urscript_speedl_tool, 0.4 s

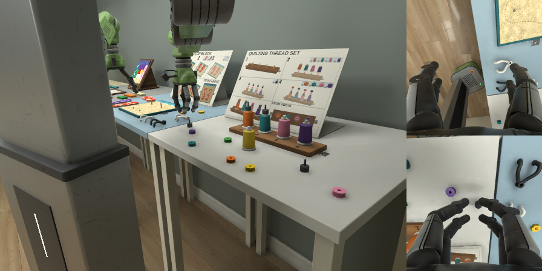R -74 220 979, -1 100 -2, -59 1 80, 16, tips 19 -16 147, 18 16 147, -18 16 147, -18 -17 147. L -360 162 1094, 0 100 0, 92 0 40, 126, tips 18 74 147, 18 -74 147, -18 -74 147, -18 74 147. Base. Camera 297, -2 32 95, 100 5 0

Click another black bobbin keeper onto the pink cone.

speedl(in_tool([0.008, 0.015, 0.006, 0.00, 0.00, 0.00]), a=5) # right
rq_move(222) # right
set_thumb([0.000, 0.000, 0.000]) # right
set_index([0.000, 0.000, 0.000]) # right
set_middle([0.000, 0.000, 0.000]) # right
set_ring([0.000, 0.000, 0.000]) # right
speedl(in_tool([0.000, 0.000, 0.000, 0.00, 0.00, 0.00]), a=5) # left
rq_move(0) # left
set_thumb([0.000, 0.000, 0.000]) # left
set_index([0.000, 0.000, 0.000]) # left
set_middle([0.000, 0.000, 0.000]) # left
set_ring([0.000, 0.000, 0.000]) # left
set_base([0.000, 0.000, 0.000])
